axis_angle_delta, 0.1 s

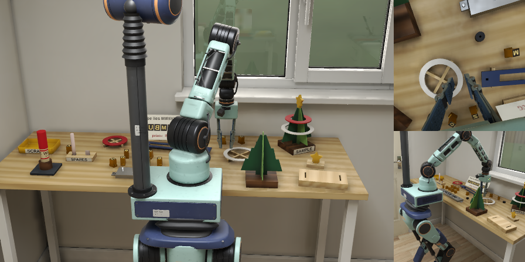R 533 -113 866, 0 0 -100, 0 100 0, 33. Base. Camera -1332 -130 1658, 93 7 -37, 7 -100 -1

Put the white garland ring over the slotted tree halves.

position: 0.0 0.1 -0.6
base: 0.0 0.0 0.0
